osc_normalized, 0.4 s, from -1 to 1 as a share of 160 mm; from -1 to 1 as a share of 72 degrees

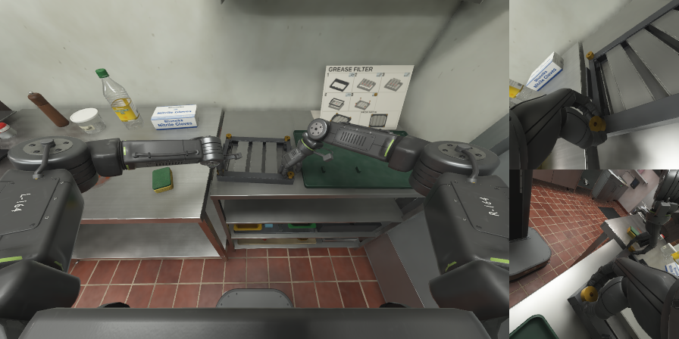R 537 -139 54, 2 -10 -99, -24 97 -10, 23, tips 12 20 105, 20 56 105, 5 55 105, -8 34 55, -18 32 50. L 553 136 53, -10 -4 -99, -95 -31 11, 25, tips 13 -22 105, 20 -58 105, 5 -61 105, -8 -33 55, -18 -33 50. Base. Head 0 50. Camera 132 0 575, 63 0 -77, 0 -100 0

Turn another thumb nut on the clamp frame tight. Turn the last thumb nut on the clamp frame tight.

[0.005, -0.003, -0.003, -0.005, -0.001, -0.476, 0.85, 0.004, 0.044, -0.013, -0.003, -0.036, -0.007, 0.002, -0.022, -0.008, 0.000, 0.000, -0.015, 0.005, 0.000, -0.012, -0.003, -0.004, 0.000, 0.002, 0.000, -0.472, 0.85, 0.005, -0.041, -0.014, -0.004, 0.033, -0.004, 0.000, 0.027, -0.007, 0.000, -0.003, -0.016, 0.007, 0.000, -0.016, 0.000, 0.000, 0.000, 0.000, 0.000]
